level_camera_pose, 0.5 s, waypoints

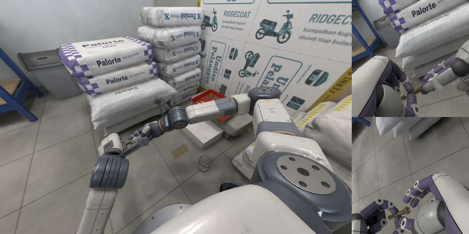R -184 420 295, -77 25 -59, -35 61 71, 24, tips 15 28 124, 24 67 125, 6 67 125, -10 42 62, -22 40 56. L -221 433 276, -3 91 42, 64 34 -69, 0, tips 18 -34 107, 19 -50 108, 7 -45 63, -10 -43 56, -22 -41 51. Base. Head -32 44. Camera 834, 0 69 72, 100 0 0
R454605324423525441465561571024t500500500i500500500m500500500r500500500l500500500 L445608319497591542564534431000t500500500i500500500m500500500r500500500l500500500 B500500500 E500500

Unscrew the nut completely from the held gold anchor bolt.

R454605324424525441523597511025m500499501r500500503l501500503 Lt502488495i503514488l501501500
